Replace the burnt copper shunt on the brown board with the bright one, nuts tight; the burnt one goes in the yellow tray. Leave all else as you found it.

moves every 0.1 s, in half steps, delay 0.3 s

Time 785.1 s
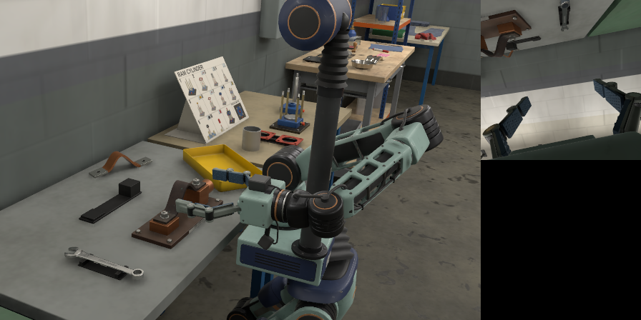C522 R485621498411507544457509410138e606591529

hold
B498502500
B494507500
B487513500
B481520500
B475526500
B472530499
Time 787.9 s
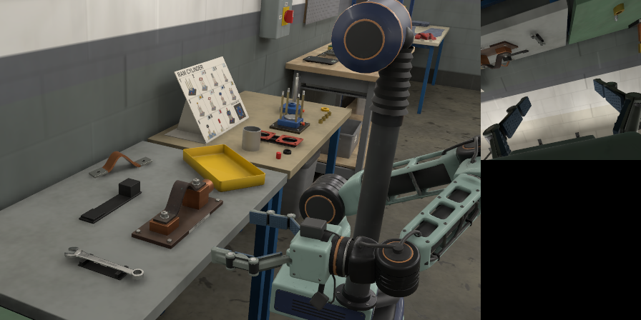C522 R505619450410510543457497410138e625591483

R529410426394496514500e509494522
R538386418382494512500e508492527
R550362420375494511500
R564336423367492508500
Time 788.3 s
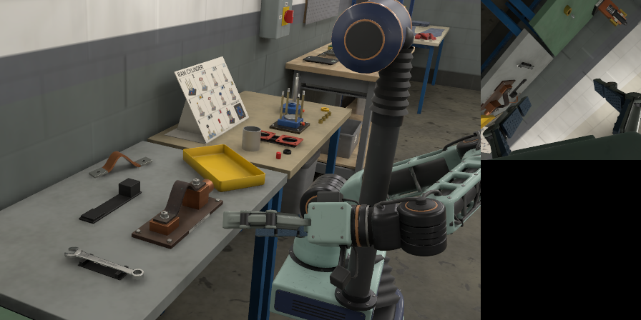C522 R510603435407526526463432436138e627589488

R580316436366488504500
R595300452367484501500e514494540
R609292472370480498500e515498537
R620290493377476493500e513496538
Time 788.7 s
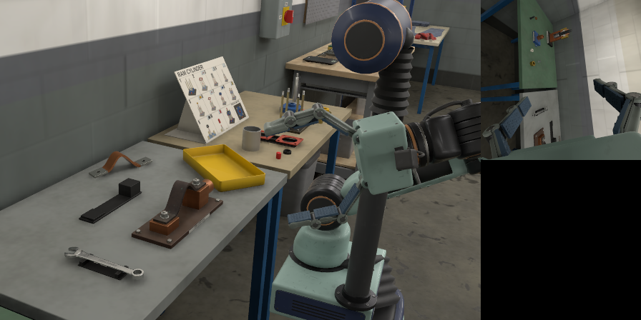C522 R523569419405530491469407520138e628586495

R629298515387472491500e511496539
R634310533397468489500e510498537
R630332545410466491500e510500535
R622352553421468491500e507500534
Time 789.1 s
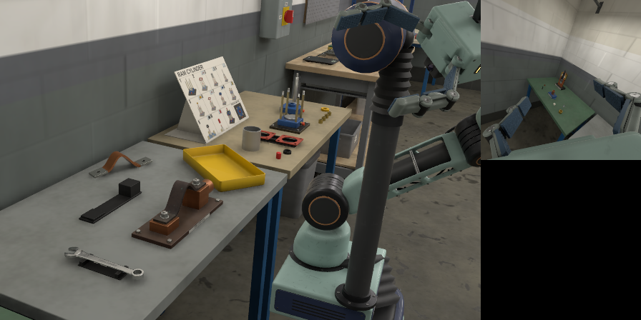C522 R549524417411509455456461581138e630585502

R607382552437470493500e507500527
R590408548448474495500
R567438538464480497500
R542462524478488498500
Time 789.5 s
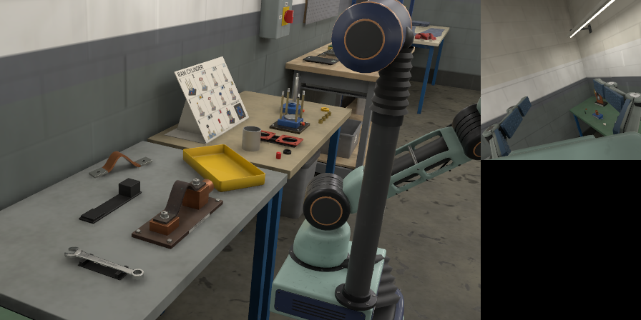C522 R576492427424483438435514575138e631583509

R517482510
hold
hold
hold
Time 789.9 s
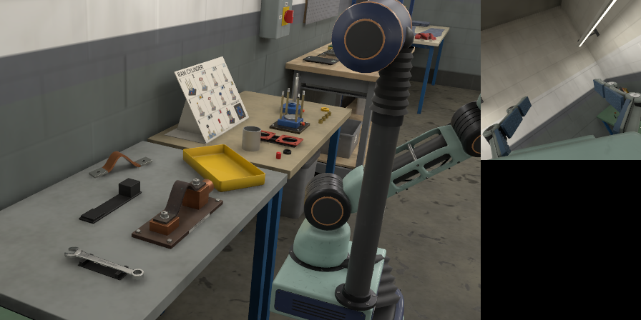C522 R586482433430473434429529564138e632583511

hold
R497498503497500499500
R483492517495500493500
R459484544489500483500
R429474576481502473500
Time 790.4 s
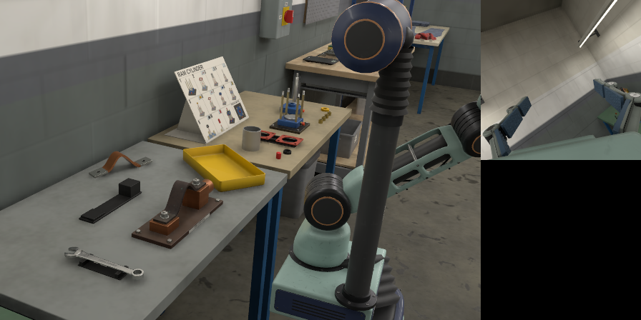C522 R586482433430472434429528564138e632583511

R400470600473502464500
R373472624464504452500
R349482646457508442500
R328500663452510433500
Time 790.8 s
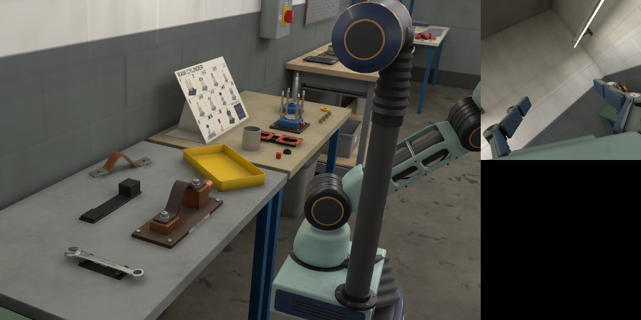C522 R578479442426475437433542562138e629580514

R316522670448512428500
R306548678443518422500
R309574675441522418500e411442531
R321600666441526416500e407448533
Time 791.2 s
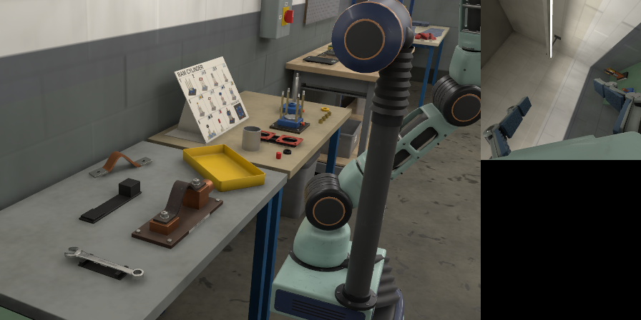C522 R547475473417490446461581544138e619569521

R335622658443532415500e403454528
R355636644445538416500e400460520
R381640623450540419500e402468513
R407638608454542423500e402474509
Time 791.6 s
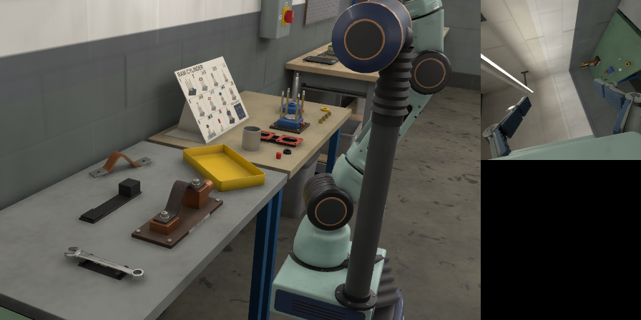C522 R507490511413520455521598503138e601556528

R429632593461544429500e409482504
R450620576468544435500e416488501
R467600558475540443500e427490501
R479584545481536452500e437494499
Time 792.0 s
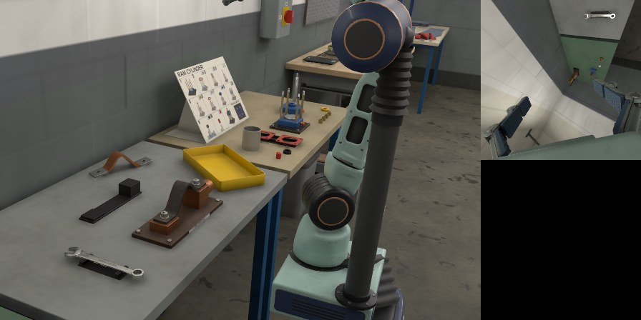C522 R479524541427558463568555452138e575548532

R487564533487530462500e451498496
R494546524491522471500e462500496
R497528514494514481500
R500514506
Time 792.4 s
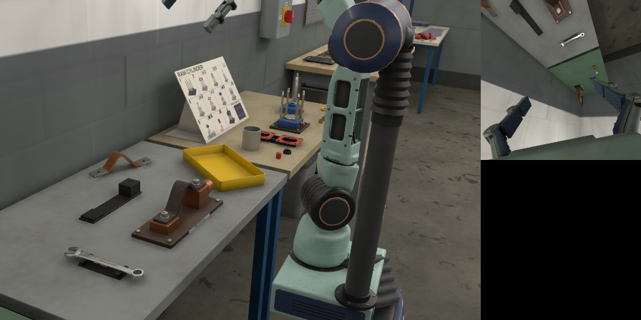C522 R472543552443575468566519427138e564547532

hold
R502498499500500500500
hold
R497500499
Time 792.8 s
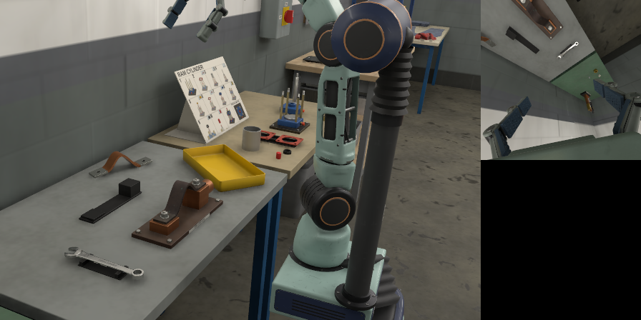C522 R472550556451582470559505420138e558547532

hold
R499504503
R495508504502502499500
R494514507503504497500
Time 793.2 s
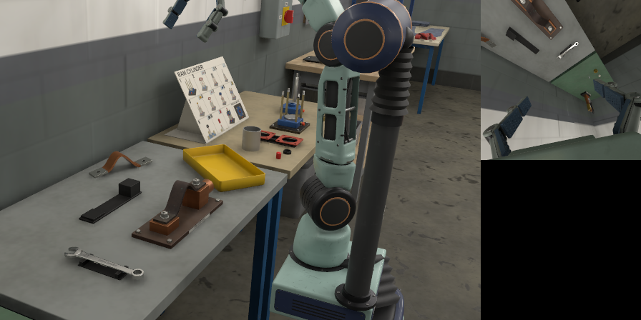C522 R472550556451582470559505419138e557547532

R490522508502504495500
R487530511504504494500
R485534517503504492500
R486538519505506491500
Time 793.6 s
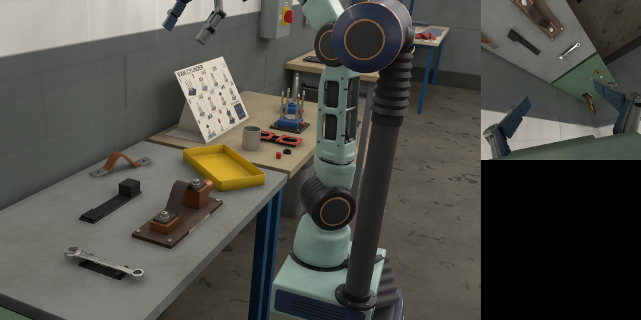C522 R470553557452583472557505418138e557547532

R483548522504506490500
R486552525506506489500
R486560529508506488500
R488564530507506486500
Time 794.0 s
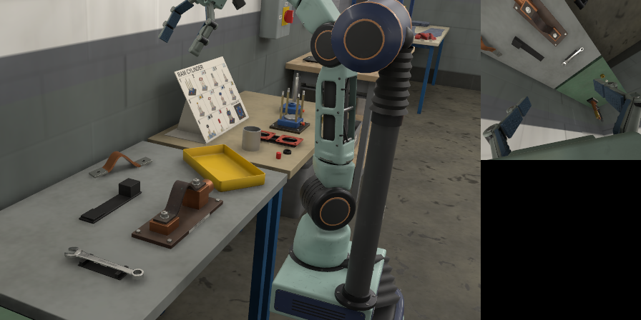C522 R467560560456586475555504417138e556547531

R490570534507506484500e484502504
R491574536507506484500e487502510
R496588545509508484500
R498602550510506481500
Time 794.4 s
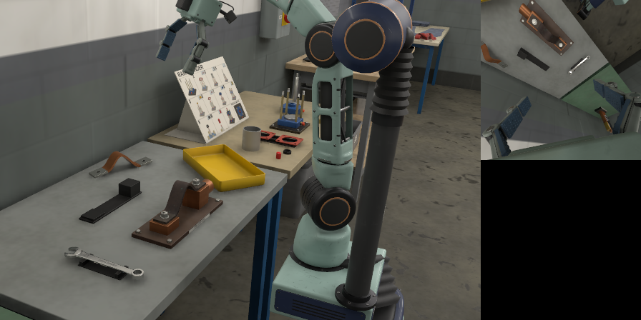C522 R464574566464592481552503415138e552547531

R501596547510504481500e485504517
R506580536509502484500e488504518
R514580540507502484500e492502518
R516578535505498485500e495502519
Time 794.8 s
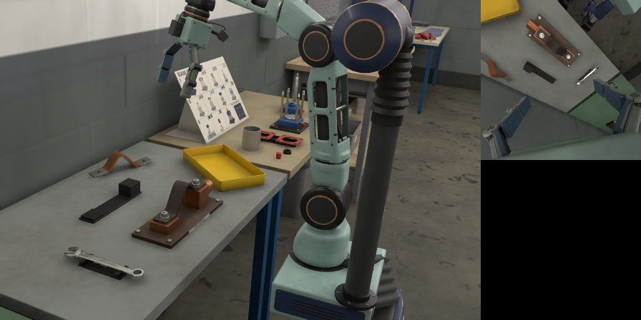C522 R464590575474596487549502413138e550548532

R519572531506498487500e497502519
R521570530506498489500e499504520
R519566527506498489500e501502519
R523562525506496489500e504502520
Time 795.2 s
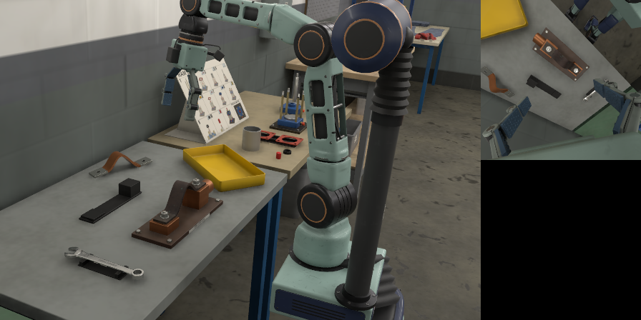C522 R467609583487599492549499413138e547549538

R522554522505494491500e507502519
R523548519504494494500e509504516
R521544515504494494500e509502516
R519538514504496494500e510502513
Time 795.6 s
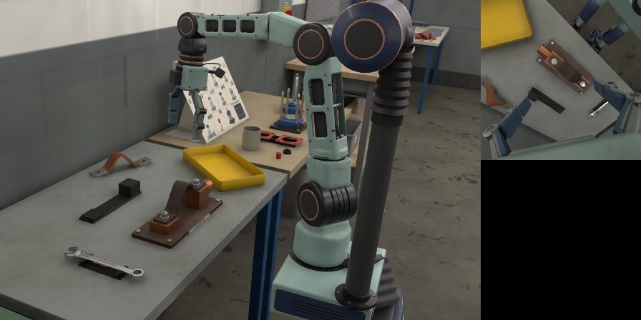C522 R471621588494600495551499414138e547549541

R518532512503496497500e510502513
R514528509504494499500e511502511
R514524507e508500510
R510518504501496497500e507500508
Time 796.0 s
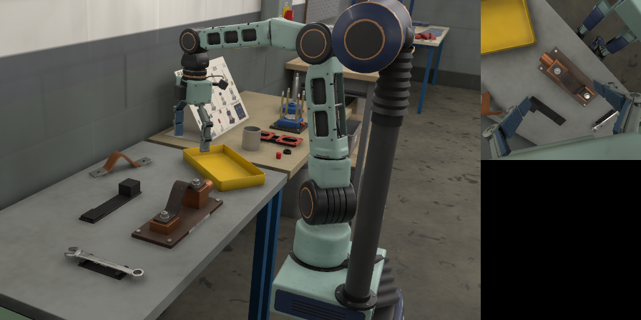C522 R476631592498600498555499416138e549550545

R508514503501496497500e505500507
R505510502e506500504
R505506502
hold
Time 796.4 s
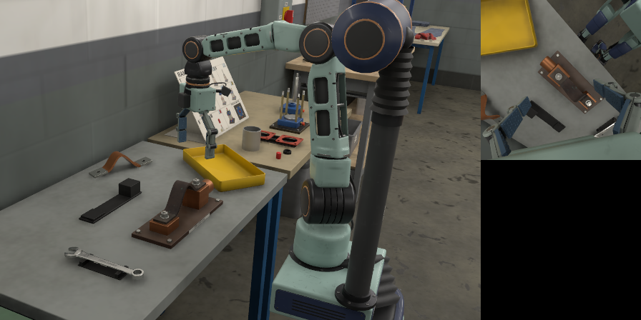C522 R478635593500600499558499418138e551550547

hold
R499514503500500500460
R500532506500500500460
R503550507500500500460
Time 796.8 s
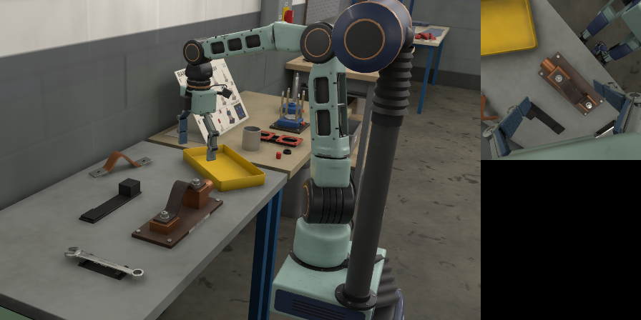C522 R479637593500600500558500419138e552550548

R503560507500500500460
R500556506501500502460
R500544504501500502460
R501534502502500499460
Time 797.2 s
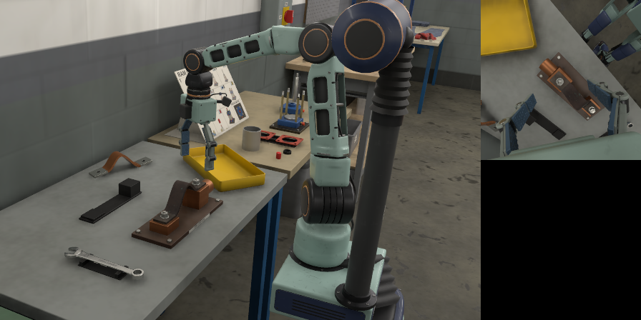C522 R479646595500600500558499419105e551551552

R500528500502500499460
R499518498500500500471
hold
hold
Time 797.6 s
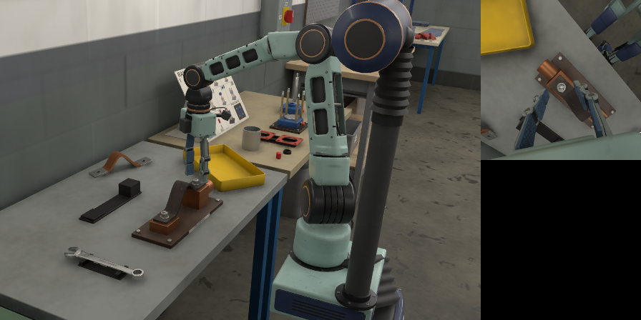C522 R479655595500600500558500419046e550552555

R501498502500500500477
hold
hold
hold
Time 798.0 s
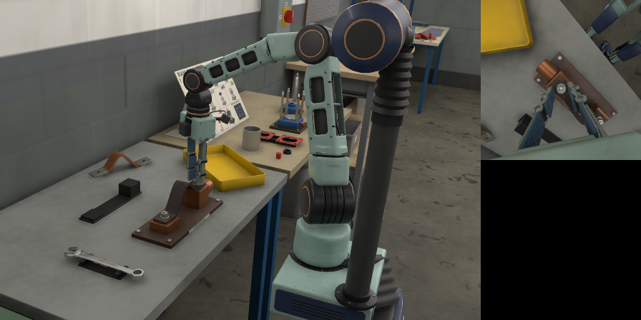C522 R479656595500600500558500419030e550552555

hold
hold
hold
hold
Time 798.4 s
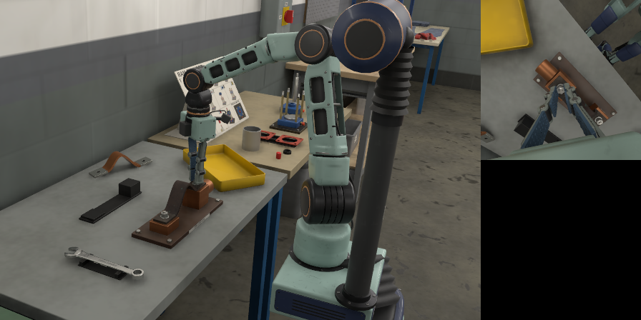C522 R480655595500600500558499419016e550552555

R499500503501454502500e511504511
R499500503501406502500
R499500503501388502500
R499500503501388502500e517508526
R499500503501386502500
R499500503499386503500e520512535
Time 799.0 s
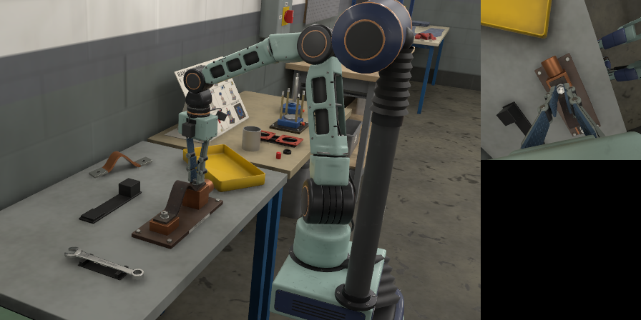C522 R480655595500600500587500451016e551553557

R499500503500386500500
R499500503500386500500e523520542
R499500503499388503500
R499500503499388503500
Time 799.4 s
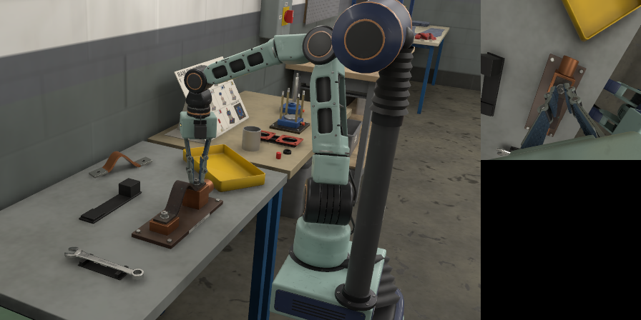C522 R480655595500600500591500542016e556556564

R499500503500388500500e523532553
R499500503500386500500
R499498503499386503500
R499498503499388503500e520542556
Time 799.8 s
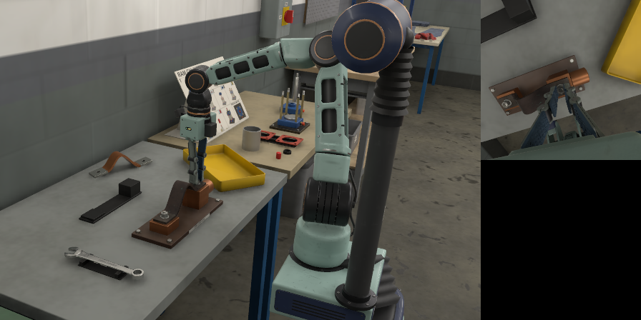C522 R480655595500600500541500591016e560559571

R499498503500386500500
R499498503500388500500e513550553
R499498503499388503500
R499498503499388503500
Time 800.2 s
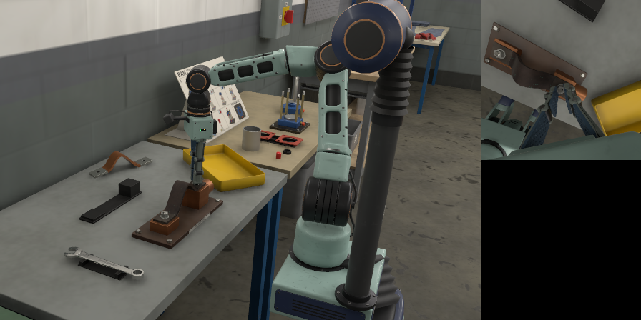C522 R480655595500600500449500586016e565570586

R499498503501386502500e506554547
R499498503500388500500
R499498503500388500500
R499500503501394502500
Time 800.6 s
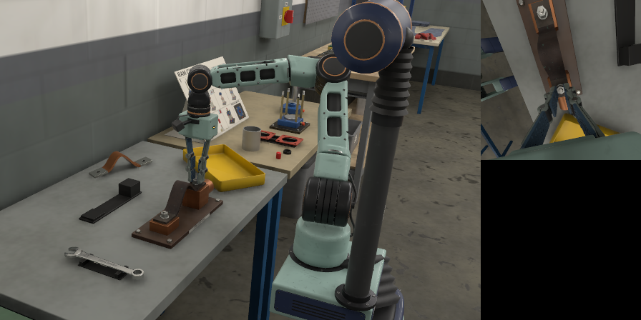C522 R480655595500600500405500530016e567578593

R499500503501434502500e500534522
R499500503500476500515
R499500503500496500509
hold
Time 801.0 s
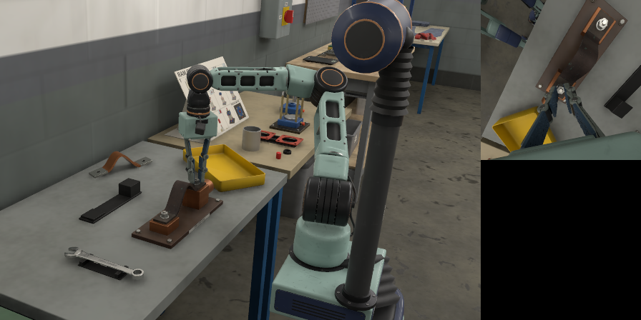C522 R480655595500600500411500455016e566588601

hold
R499500498500508500500
R500500500500546500500
R502500499500588500500
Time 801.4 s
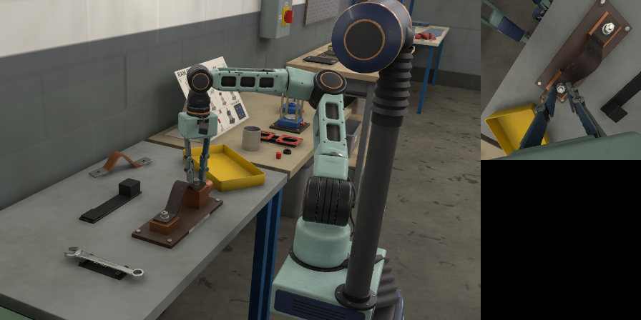C522 R479655595500600500413500451025e566590603

R502498499500608500500e505454468
R500498500500610500500
R498500501500612500500
R500500500500612500500e496452457
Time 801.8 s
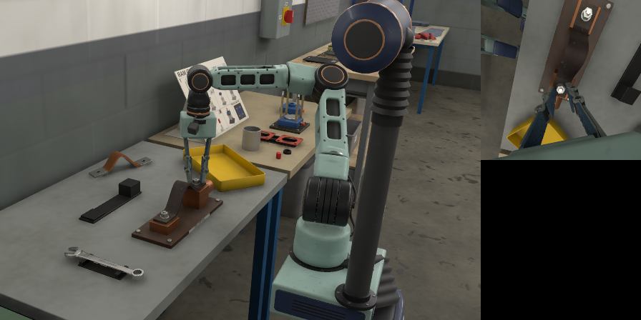C522 R480655595500600500400500503025e567583598

R500500500500612500500
R500498500500610500500
R499498498500612500500e486454449
R500500500500612500500
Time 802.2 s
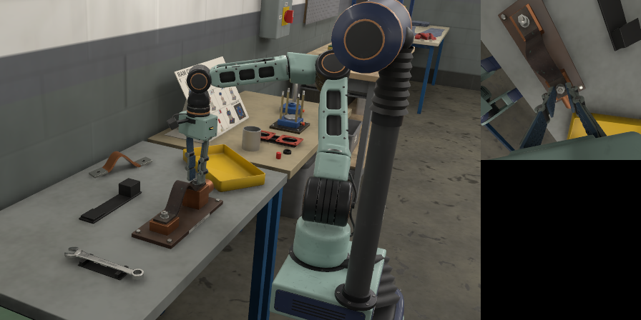C522 R479655595500600500428500569025e566575591

R500500500500610500500e482462449
R500500500500610500500
R500500500500612500500e478470451
R500500500500612500500
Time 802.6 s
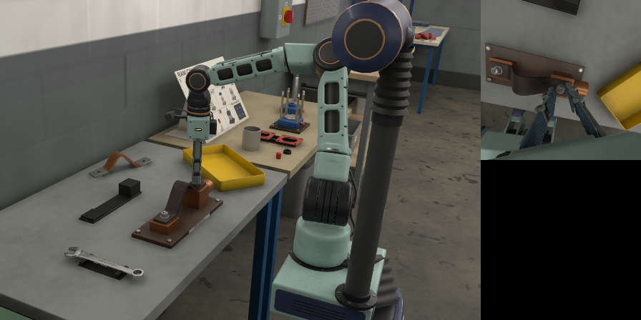C522 R480655595500600500503500600025e563565580

R500498500500612500500e476476456
R500498500500610500500
R500500500499612498500
R500500500499612498500e479490470
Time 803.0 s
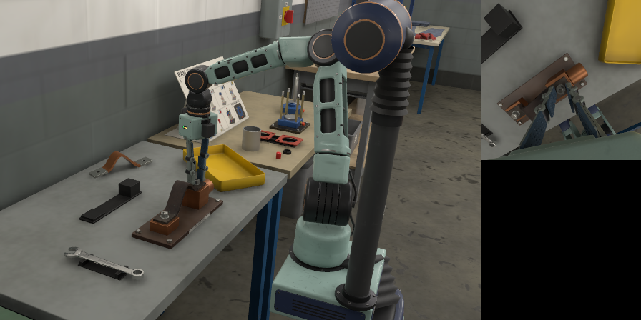C522 R480655595500600500583500556025e557557566

R498500501502610499500
R500500500502602499500e487492477
R499500498500564500500
R500500500500524500500
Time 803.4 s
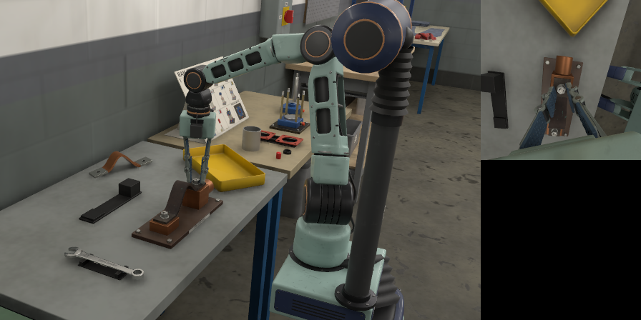C522 R480655595500600500597500476025e553554559

hold
R500500500500500500484
hold
hold
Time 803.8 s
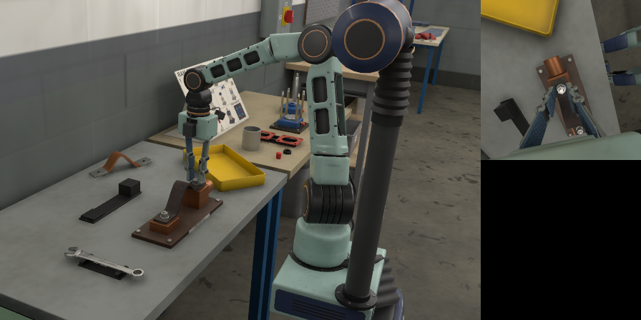C522 R479655595500600500586500449025e552553558

hold
hold
hold
R498500501500492500500
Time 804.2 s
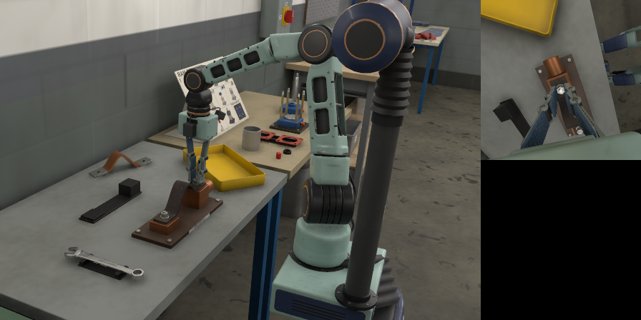C522 R480655595500600500586500449016e552553558

R498500501501452502500
R498500501501410502500e514506518
R498500501501392502500
R498498501500388500500e520512533
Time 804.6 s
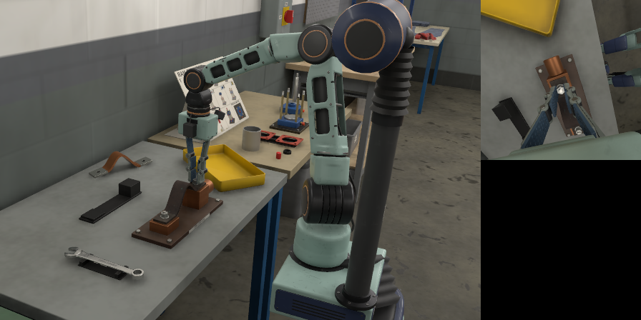C522 R480655595500600500589500455016e552553558

R498498501500388500500
R499498503498386501500
R499498503498388501500e525524546
R499498503499388503500
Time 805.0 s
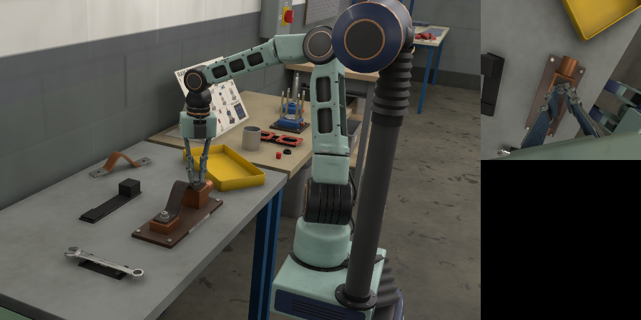C522 R480655595501600500595499532016e555555562

R499498503499388503500e527530552
R499498503501386502500
R499498503500388500500e522540556
R499498503498388501500
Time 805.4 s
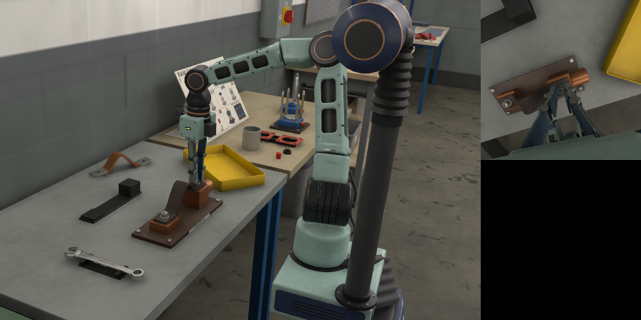C522 R480655595500600500540500592016e560559571

R499498503498386501500
R499498503499386503500e517548554
R499498503501388502500
R499498503501388502500e508552548
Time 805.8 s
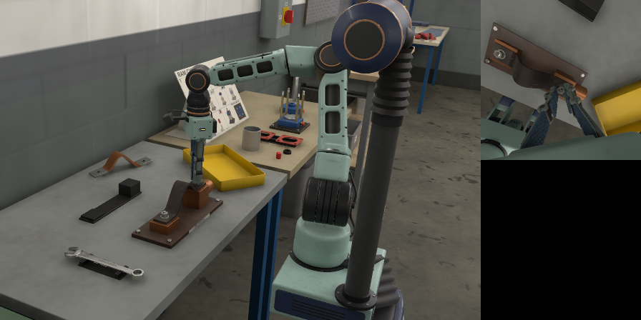C522 R480655595501600500459500591016e564567583

R499498503501386502500
R499498503499388503500
R499498503500388500500e501556540
R499498503500394500500
